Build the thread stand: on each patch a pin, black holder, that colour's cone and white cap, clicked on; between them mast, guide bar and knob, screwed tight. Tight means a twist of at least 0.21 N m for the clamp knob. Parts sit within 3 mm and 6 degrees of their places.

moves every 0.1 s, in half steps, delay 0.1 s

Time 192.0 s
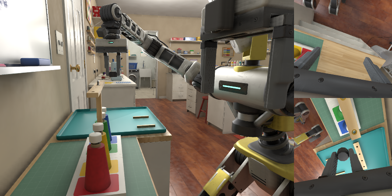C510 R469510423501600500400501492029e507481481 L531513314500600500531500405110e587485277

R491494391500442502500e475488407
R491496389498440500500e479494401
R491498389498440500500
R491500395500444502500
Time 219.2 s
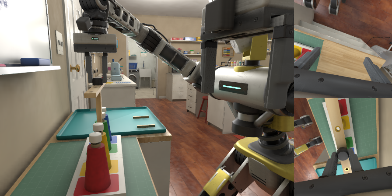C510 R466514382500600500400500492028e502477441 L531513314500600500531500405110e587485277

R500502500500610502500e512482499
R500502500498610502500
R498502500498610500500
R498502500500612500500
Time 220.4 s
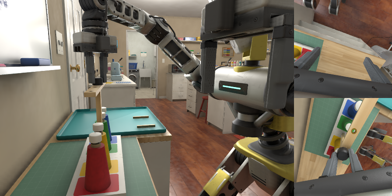C510 R466514382500600500575499566028e510468438 L531513314500600500531500405110e587485277

R498500500498610502500
R498500500498608500500
R498500500500600502500
R498500500500578502500
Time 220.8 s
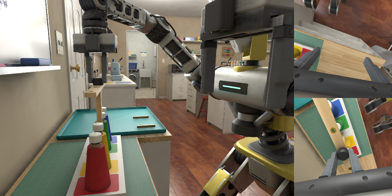C510 R466514382500600500600500490028e510467438 L531513314500600500531500405110e587485277

R498500500500542502500
hold
hold
R498500500500500502510
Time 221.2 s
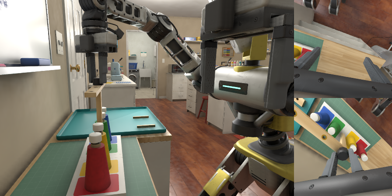C510 R466514382500600500589500455028e512466437 L531513314500600500531500405110e587485277

hold
hold
hold
R502500500500496500500
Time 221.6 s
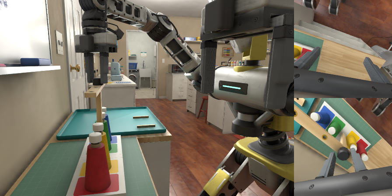C510 R465514382500600500589500455038e512466437 L531513314500600500531500405110e587485277

R502500500500468500500
R500500500500434500500
R498500500500410500500
R500500498500396500500
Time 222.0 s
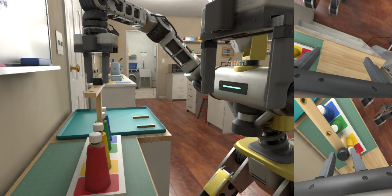C510 R466514382500600500599500487038e511467438 L531513314500600500531500405110e587485277

R500500500500390500500
R500500500500390500500
R500500500500390500500
R500500500500390500500e492510504
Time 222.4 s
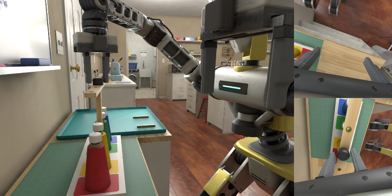C510 R466514382500600500577500563038e507470440 L531513314500600500531500405110e587485277

R500502500502390502500
R500500500502388502500
R500500500500388500500
R500500500500390500500
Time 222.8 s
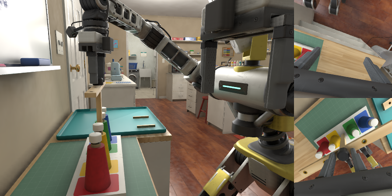C510 R466514382499600500505500600038e505473441 L531513314500600500531500405110e587485277

R500500500500390500500
R500500500500390500500
R500500500500390500500
R500500500502388500500e496508500
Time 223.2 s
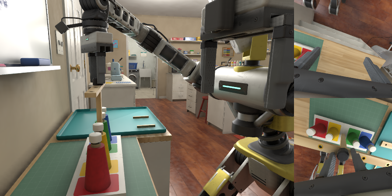C510 R466514382500600500430500571038e502476442 L531513314500600500531500405110e587485277

R500500500502388500500
R500500500500390500500
R500502500500390500500
R500500500500390500500
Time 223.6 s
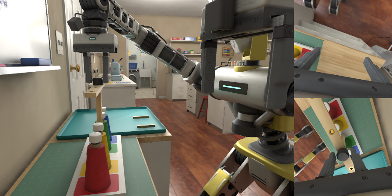C510 R466514382500600500400500496038e501479442 L531513314500600500531500405110e587485277

R500500500500390500500
R500500500500390500500
R500502500500388500500e496506500
R500500500500388500500
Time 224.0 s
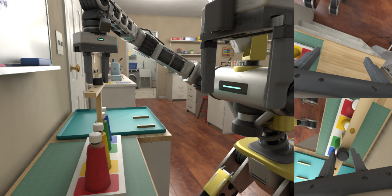C510 R466514382500600500436500424038e499482442 L531513314500600500531500405110e587485277

R500498500500390500500
R500500500502390500500e502498498
R500502500502396500500
R500500500500408500500
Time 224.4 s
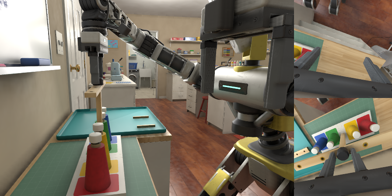C510 R465514382500600500513500401038e499482442 L531513314500600500531500405110e587485277

R500500500500440500500
R500500500500476500500
hold
R500500500500500500462
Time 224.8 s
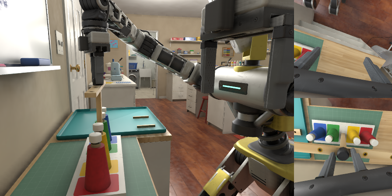C510 R466514382500600500547500412038e498483442 L531513314500600500531500405110e587485277

R500500500
hold
hold
R500500500500504500500
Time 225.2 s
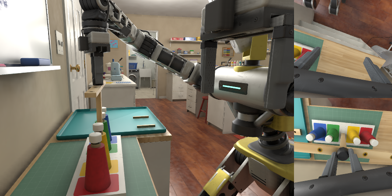C510 R466514382500600500547500412028e498483442 L531513314500600500531500405110e587485277

R500500500500528500500
R500500500500558500500e506490502
R500500500500582500500
R500502500500594500500
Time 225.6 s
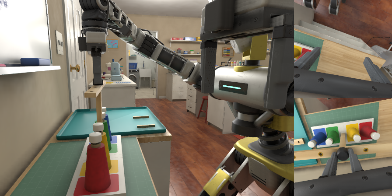C510 R466514382500600500519500402028e499482442 L531513314500600500531500405110e587485277

R500500500500598500500
R500500500500600500500
R500500500500600500500e508486500
R500500500498600500500
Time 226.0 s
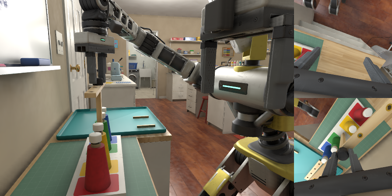C510 R466514382500600500448500414028e500481442 L531513314500600500531500405110e587485277

R500500500498600500500
R500500498498600500500
R500500498500600500500
R498500498500600500500e512486497
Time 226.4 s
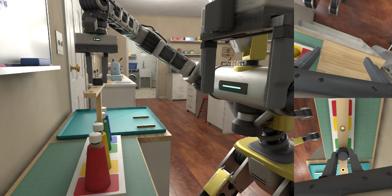C510 R466514382500600500404500473028e501478442 L531513314500600500531500405110e587485277

R498500500498600502500
R500500500498600502500
R500500500500600502500
R500500498500598500500
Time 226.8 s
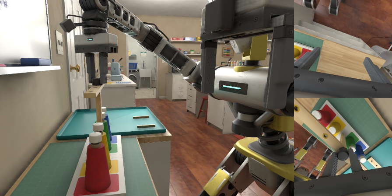C510 R466514382500600500411500546028e503475442 L531513314500600500531500405110e587485277

R498500500500598500500
R498500500498600502500e512484499
R500500500500594502500
R500500500500584500500
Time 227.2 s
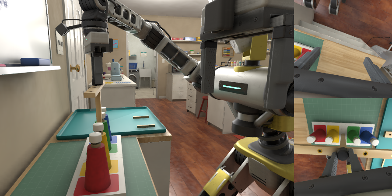C510 R466514382500600500465500594028e505473441 L531513314500600500531500405110e587485277

R500500500500568500500
R500500500500552500500
R500500498500546500500
R500500500500548500500
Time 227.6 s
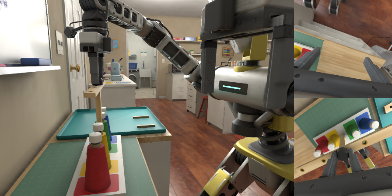C510 R466514382500600500512500599028e507471440 L531513314500600500531500405110e587485277

R500500500498550500500
R500500500498552500500
R500500500500548500500e510488496
R500500498500544500500
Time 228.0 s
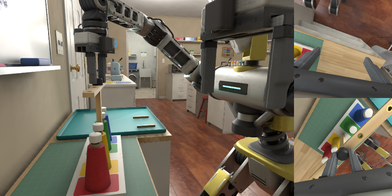C510 R466514382500600500547500588028e508470440 L531513314500600500531500405110e587485277

R500500500500530500500
R498500500
hold
hold
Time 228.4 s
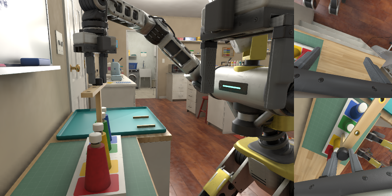C510 R466514382500600500561500580028e509468439 L531513314500600500531500405110e587485277

R500500500498512502500
R500500500498520502500
R498500500498524502500
R498500500500522500500
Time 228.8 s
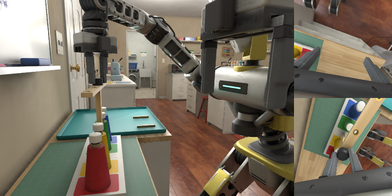C510 R466514382500600500567500575028e509468439 L531513314500600500531500405110e587485277

R500500500500514500500
hold
hold
hold
R500500500500512500500
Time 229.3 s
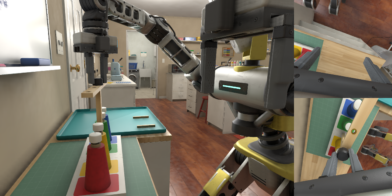C510 R466514382500600500572500570028e509468439 L531513314500600500531500405110e587485277

R500500500500520500500
R500500498500522500500
R500500498500520500500
R498500500
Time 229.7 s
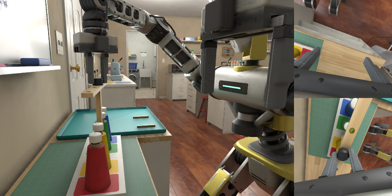C510 R466514382500600500578500562029e510467439 L531513314500600500531500405110e587485277

R498500500500506500500
hold
R500500500
hold
R500500500498494500500
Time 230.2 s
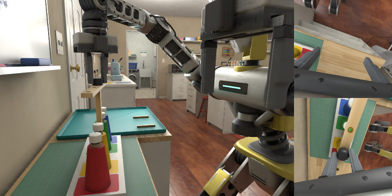C510 R466514382500600500581500559029e510467438 L531513314500600500531500405110e587485277

R500500500498486500521
R500500500500488500500
hold
hold
